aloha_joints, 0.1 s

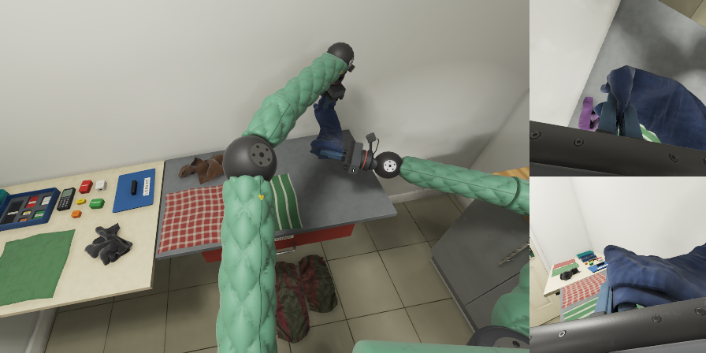R joints 77 69 -77 124 128 0 138, 746 -190 990, 59 81 6, 81 -59 0, 4. L joints 118 -12 -115 47 -62 81 -29, 933 -272 1032, 24 4 -97, -96 -13 -24, 6. Torso joints 450. Base. Camera 145 148 1645, 64 -13 -75, -28 -96 -7
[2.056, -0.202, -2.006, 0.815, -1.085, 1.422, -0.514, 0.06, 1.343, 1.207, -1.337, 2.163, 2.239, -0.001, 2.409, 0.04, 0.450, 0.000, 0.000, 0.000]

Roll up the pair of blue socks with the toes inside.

[2.058, -0.198, -2.006, 0.824, -1.085, 1.419, -0.508, 0.04, 1.379, 1.210, -1.376, 2.164, 2.194, 0.006, 2.367, 0.00, 0.450, 0.000, 0.000, 0.000]
